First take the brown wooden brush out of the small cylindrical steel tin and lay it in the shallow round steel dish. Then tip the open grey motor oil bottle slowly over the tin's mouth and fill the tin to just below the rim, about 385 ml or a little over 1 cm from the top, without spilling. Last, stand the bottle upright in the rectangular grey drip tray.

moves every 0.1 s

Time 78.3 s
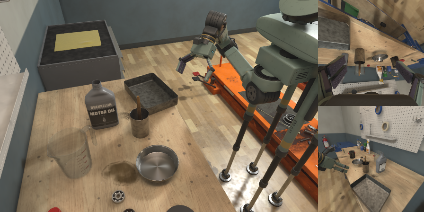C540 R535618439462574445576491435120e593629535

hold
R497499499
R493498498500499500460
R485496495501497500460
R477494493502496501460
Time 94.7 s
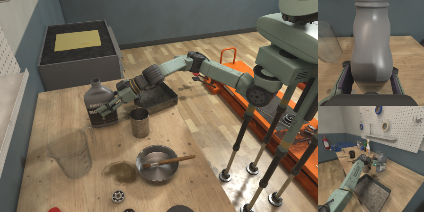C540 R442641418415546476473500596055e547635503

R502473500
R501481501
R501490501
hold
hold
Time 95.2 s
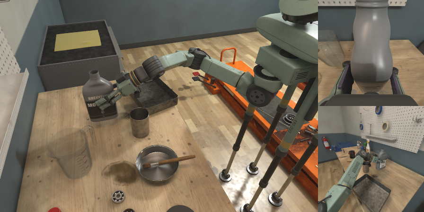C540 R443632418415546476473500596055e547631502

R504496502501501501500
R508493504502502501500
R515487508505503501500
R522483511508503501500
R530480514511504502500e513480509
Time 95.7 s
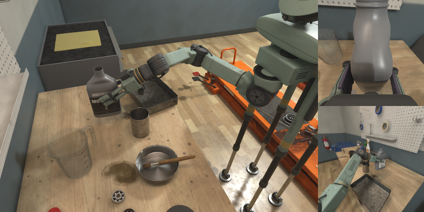C540 R447629421413546482476495597055e549626504

R534480517513505503500e515478509
R538484519514506503500e518474509
R539489520515507503500
R540496519515507503500
R539502519515507502500e518481508
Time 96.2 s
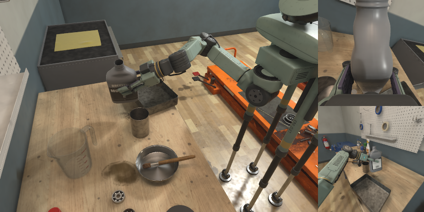C540 R465622430410544501487471595055e559613510

R535507518515506502500e509497507
R531509517516505502500e505501505
R523509513515504502500e504496501
R516507510515503501500
R508506506516502501500
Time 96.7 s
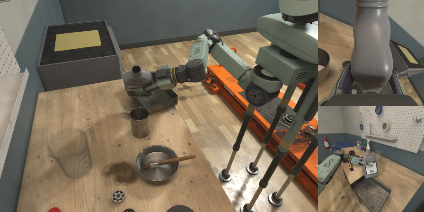C540 R480626438410538520496447585055e563610511

R503504504516501501500e496494493
R501504502516500500500e491503493
R500504502516500500500e492501493
R500505501515500501500
R501504499513500501500
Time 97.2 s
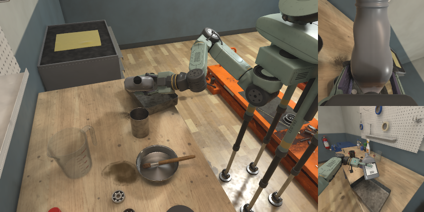C540 R481630440410530530498425567055e560608508

R501504500511500500500
R501502500509500500500
R501501500506500500500
R501500499
R500500500502500500500
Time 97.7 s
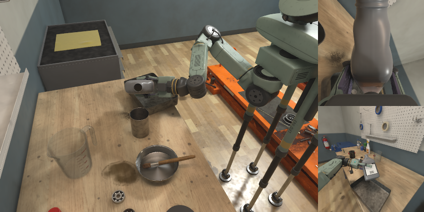C540 R482632439409525535498416554055e560604505

hold
hold
hold
hold
hold
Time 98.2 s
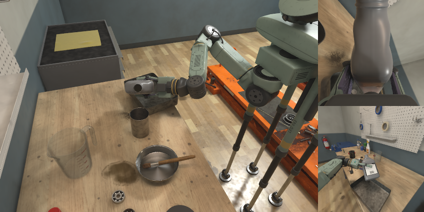C540 R481632439409524535498416554055e560604505

R501498500
hold
R501498500501500501500
hold
hold
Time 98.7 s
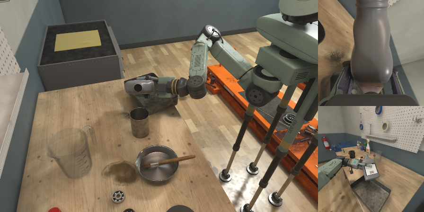C540 R482632439409524535498415553055e560604505

R501499500502500500500
R501500500504500500500
R500502499506500501500
R500503499507500501500
R501504501509500500500
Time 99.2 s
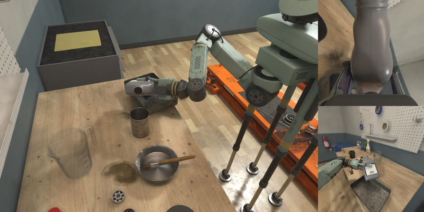C540 R481633439409521536499413548055e559602503

R501504503510500500500
R500504503511500501500
R500505503511500501500e497496493
R501504502512500500500e496498494
R501502502511500500500e495502496
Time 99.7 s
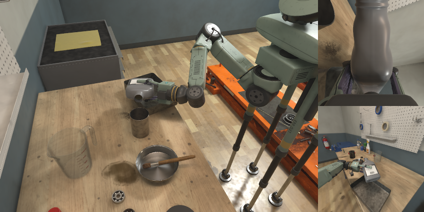C540 R481636441409513540499405530055e558600500

R500499501510500500500e495504498
R500498501509500500500e496504498
R501496501508500501500
R501496500506500501500
R500495500505500501500
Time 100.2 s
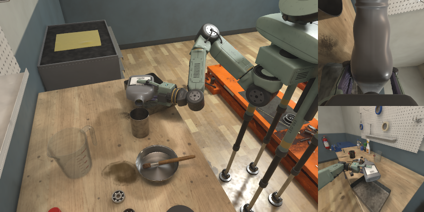C540 R482635441409507541500401516055e557600499

R500496500504501500500
R500496500504500500500
R501496500503500500500
R501496501503500501500
R501496500503500501500
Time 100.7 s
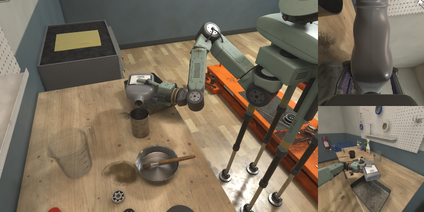C540 R481634441409504542500401510055e557598497

R500496500504500501500
R500496500504500500500
R500496500503500500500
R500496500502500500500
hold
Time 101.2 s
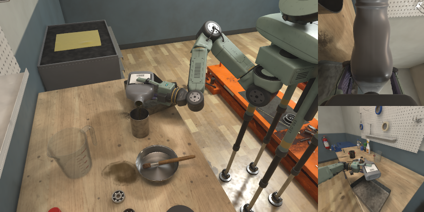C540 R481633441409502542500400505055e558596496

R501498500501500501500
R501499500501500501500
hold
R500498500501500500500
hold
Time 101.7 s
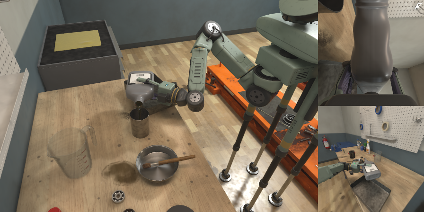C540 R481633441409501542500400504055e558596496

hold
R500498500
hold
R501498500
R501498500501500500500
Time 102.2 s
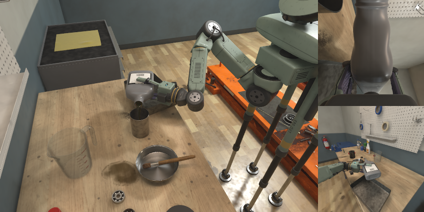C540 R481632441409501542500400503055e558596496

hold
R500498500501500501500
hold
hold
R501498500501500500500
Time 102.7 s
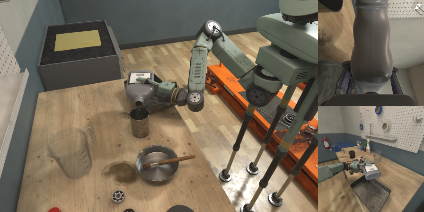C540 R481632441409500542500400502055e558595495

hold
hold
hold
R500498500
hold
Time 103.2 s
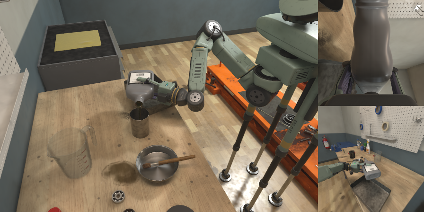C540 R482632441409500542500400501055e558595495

R500498500501500500500
Re499503501
hold
hold
R500498500501500501500
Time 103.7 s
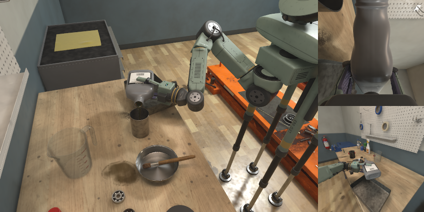C540 R481632441409500542500400501055e558596496

hold
hold
hold
R501498500
R501498500501500500500
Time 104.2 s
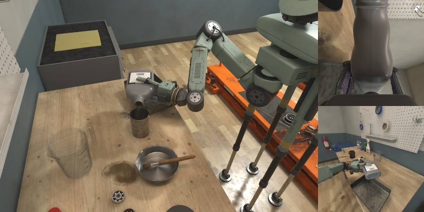C540 R481632441409500542500400500055e558595495

hold
hold
hold
R500498500
hold
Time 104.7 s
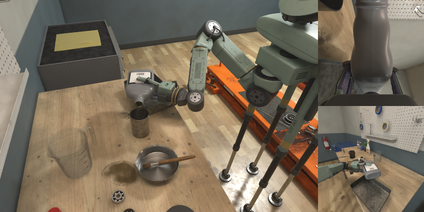C540 R482631441409500542500400499055e558595495

hold
R500499500501500500500
hold
hold
hold
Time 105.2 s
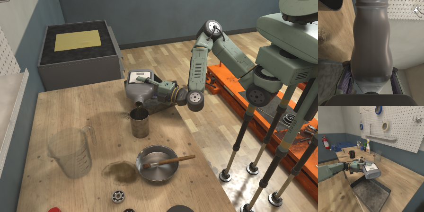C540 R481631441409499542500400498055e558595495

hold
hold
R500498500501500501500
hold
hold
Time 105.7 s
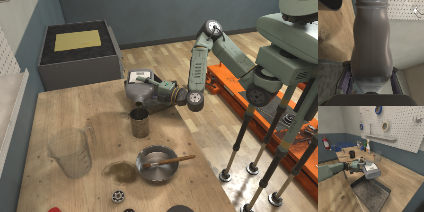C540 R481631441409498542501400498055e558595495

R501499500501500500500
hold
R500498500
hold
R500498500501500500500e499503501
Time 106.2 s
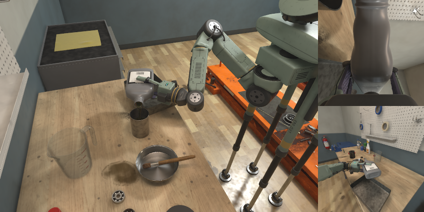C540 R481631441409498542501400497055e558594495

Re499503501
hold
hold
hold
hold
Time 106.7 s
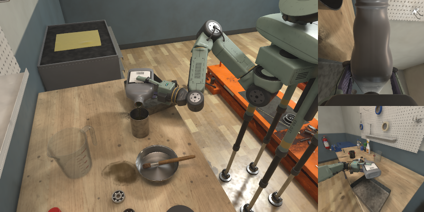C540 R481631441409498542500400496055e558595495

hold
R500498500
hold
R500498500501500500500
hold
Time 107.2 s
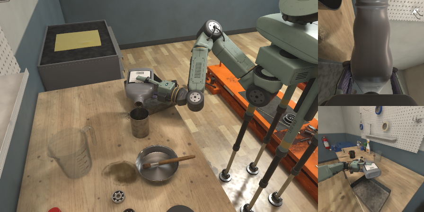C540 R481630441409498542500400495055e558595495

hold
hold
hold
hold
hold
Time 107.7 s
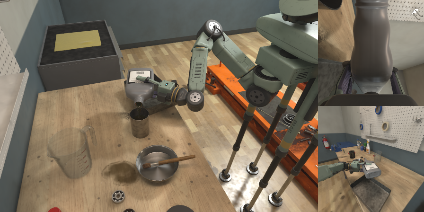C540 R481630441409498542500400495055e558595495

hold
hold
hold
hold
hold
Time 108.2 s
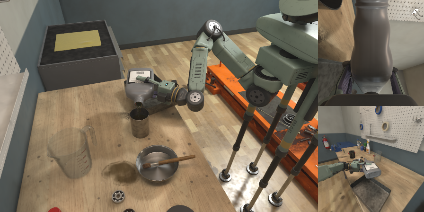C540 R481630441409498542500400495055e558595495

hold
hold
hold
hold
hold
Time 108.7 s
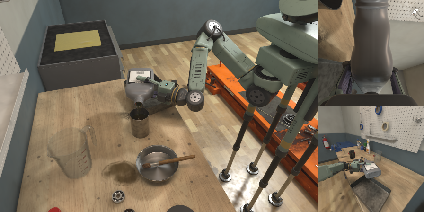C540 R481630441409498542500400495055e558595495

hold
hold
hold
hold
hold
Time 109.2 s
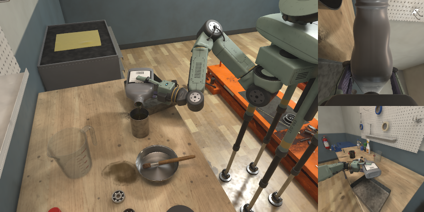C540 R481630441409498542500400495055e558595495

hold
hold
hold
hold
hold
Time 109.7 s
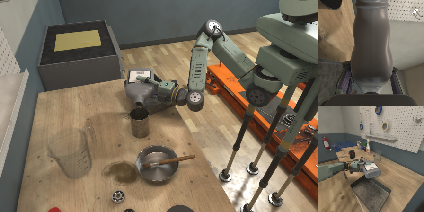C540 R481630441409498542500400495055e558595495

hold
hold
hold
hold
hold
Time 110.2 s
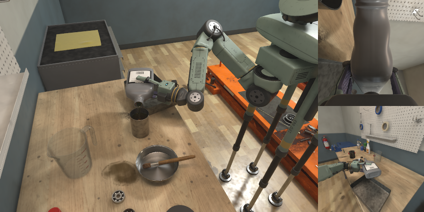C540 R481630441409498542500400495055e558595495

hold
hold
hold
hold
hold
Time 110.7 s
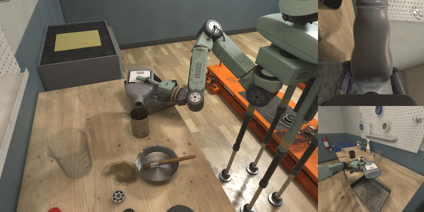C540 R481630441409498542500400495055e558595495

hold
hold
hold
hold
R500499500501500501500
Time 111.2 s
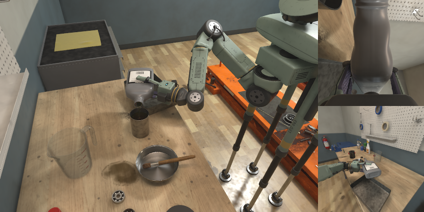C540 R481630441409498542500400495055e558595495

hold
hold
R501499500
hold
hold
